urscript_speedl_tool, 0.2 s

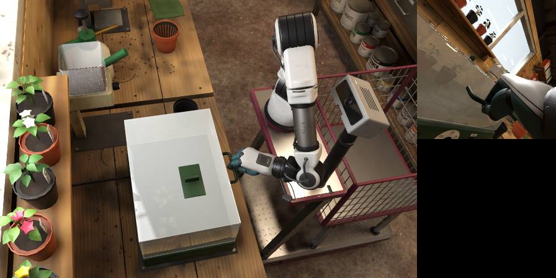R 142 1035 593, -55 79 28, -77 -61 20, 0, tips 15 45 122, 17 52 124, 6 45 63, -10 43 56. Camera 2080, 6 83 56, 100 -7 0

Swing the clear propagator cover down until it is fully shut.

speedl(in_tool([-0.001, -0.016, 0.013, 0.00, 0.00, 0.00]), a=5)
rq_move(255)
set_thumb([0.000, 0.000, 0.000])
set_index([0.000, 0.000, 0.000])
set_middle([0.000, 0.000, 0.000])
set_ring([0.000, 0.000, 0.000])
